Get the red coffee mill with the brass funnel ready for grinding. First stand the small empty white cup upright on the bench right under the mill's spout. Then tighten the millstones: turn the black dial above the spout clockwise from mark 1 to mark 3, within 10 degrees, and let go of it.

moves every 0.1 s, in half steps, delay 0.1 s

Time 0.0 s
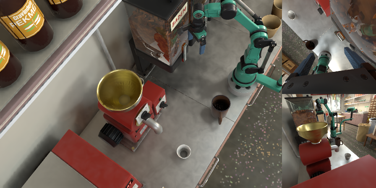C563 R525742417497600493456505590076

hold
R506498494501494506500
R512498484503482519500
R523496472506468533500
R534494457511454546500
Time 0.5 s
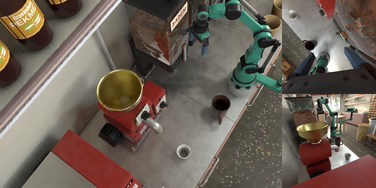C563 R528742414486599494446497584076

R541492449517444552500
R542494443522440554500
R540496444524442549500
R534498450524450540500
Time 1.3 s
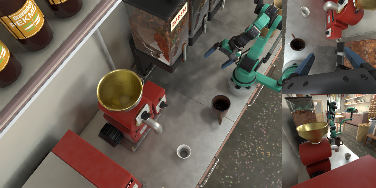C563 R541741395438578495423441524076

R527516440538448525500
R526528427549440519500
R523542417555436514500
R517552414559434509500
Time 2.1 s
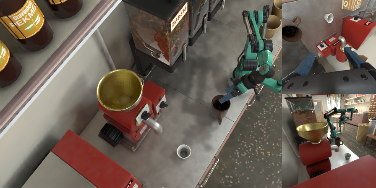C563 R546761361430570486468452418076

R464596420550440509500
R456600426543448509500
R450604432538456507500
R445604441531464506500
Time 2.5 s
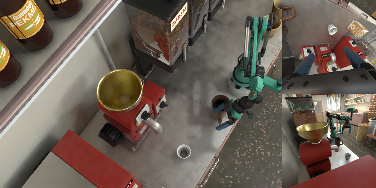C563 R538782346431570483505481402076

R440604448523470506500
R437604454519476506500
R436598462514482506500
R443588469509486504500
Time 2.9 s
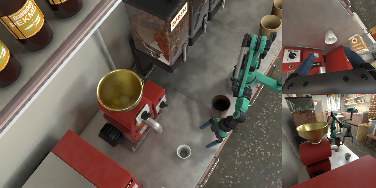C563 R527801337431570481522495403076

R455570479505492502500
R465552485504496503500
R479530491503498501500
R491512496
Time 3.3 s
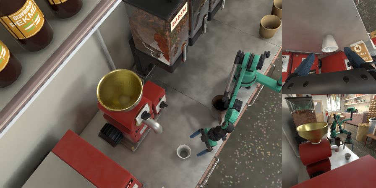C563 R518814333431569480528500404076

hold
R500500500
hold
R495506498
R484516495
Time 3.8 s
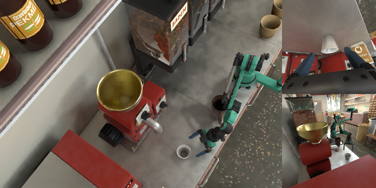C563 R517815333431570480528500404076

R471528493
R463536490
R462538489
R467534488
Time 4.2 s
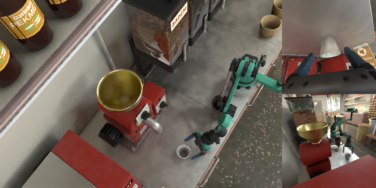C563 R510822331431570480528500404076

R472528490
R476524493
R479520495
R485516497
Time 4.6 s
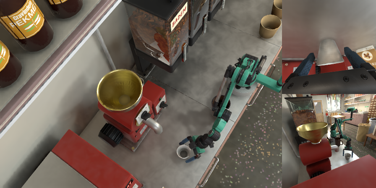C563 R505827329431570480528500404076

R492510498
R495504498
hold
R500500500
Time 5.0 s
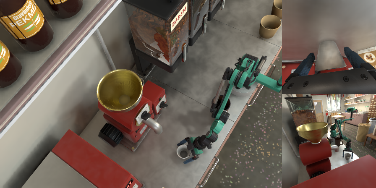C563 R504828329431570480528500404076

R500500500500500500460
R500500500500500500460
R500500500500500500460
R500500500500500500460
R500500500500500500490
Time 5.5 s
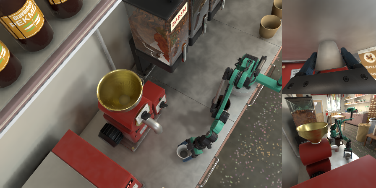C563 R504828329431570480528500404059

R500500500500500500490
R500492500500500500490
R500478500
R500466500
R500464500
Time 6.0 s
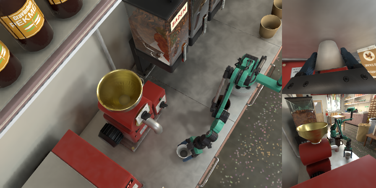C563 R504825329431570480528500404059

R500472500
R500486500
hold
hold
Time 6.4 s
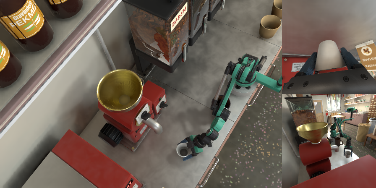C563 R504821329431570480528500404059

hold
R485496510500496500500
R468494522500492500500
R450492534500490500500
R439492539500488500500
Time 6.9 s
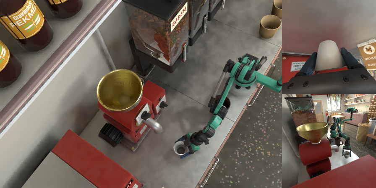C563 R498820332432570477532500405059

R436496541498488501500
R439500539498488501500
R446504536500490500500
R454508532500492500500
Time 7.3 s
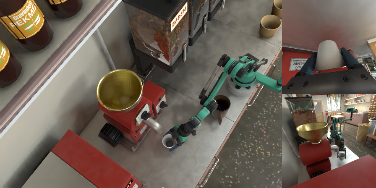C563 R486820341434570471540499408059

R461518525501492502500
R470526521500494500500
R480528513500496500500
R489528508
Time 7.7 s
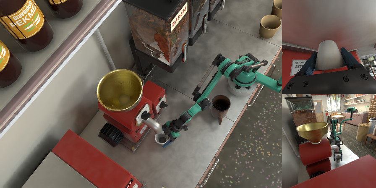C563 R479824345435569468544500410059

R495524503
R498518501500500500517
R500510500
R500504500
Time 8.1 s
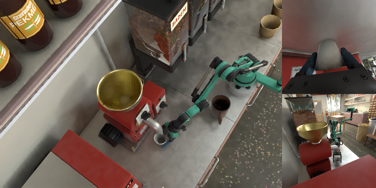C563 R478828345435569468544500410059

hold
hold
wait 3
R508480502
R519458506502500504500
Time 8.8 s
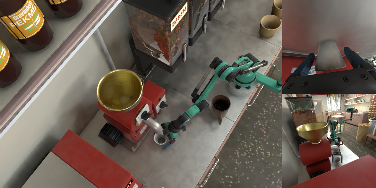C563 R479827345435569468544500410076

R531434504506504511500
R540422499509508520500
R545428491514512526500
R541442487519514531460
